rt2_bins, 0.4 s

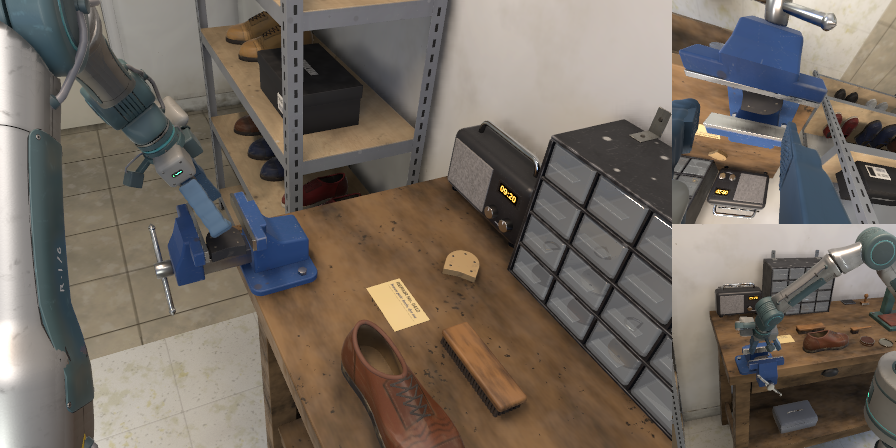R 628 235 149, 37 -27 -89, 71 70 8, 90. Camera -23 -228 731, 73 26 -63, 36 -93 4

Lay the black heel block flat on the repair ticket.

0 136 121 88 128 129 128 1
